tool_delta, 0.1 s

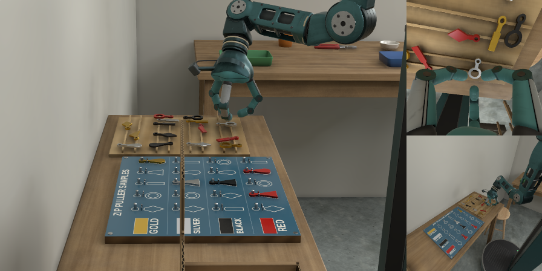R 74 467 1486, 0 100 0, 32 0 95, 29, tips 0 -23 137, 20 11 137, -20 11 137. Base. Camera 1302, 1 33 95, 100 -2 0

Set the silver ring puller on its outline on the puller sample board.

R501500502500500500500t500500500i500500500m500500500 B500500500
